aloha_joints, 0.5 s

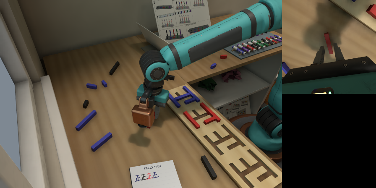R joints -55 8 102 0 69 -55, 443 540 46, 0 0 -100, -94 -33 0, 30. Base. Camera 92 987 644, 51 -56 -66, -74 -67 -1
[-0.955, 0.142, 1.786, 0.000, 1.211, -0.956, 0.27, 0.000, 0.000, 0.000]

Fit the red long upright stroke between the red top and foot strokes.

[-0.955, 0.155, 1.815, 0.000, 1.169, -0.956, 0.27, 0.000, 0.000, 0.000]
